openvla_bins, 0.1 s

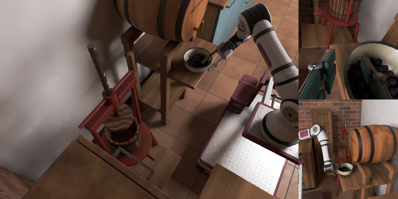R 340 -204 1248, -75 64 18, -59 -77 25, 41. Camera 1785, -6 -54 -84

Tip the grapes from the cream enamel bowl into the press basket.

126 131 132 126 125 130 88
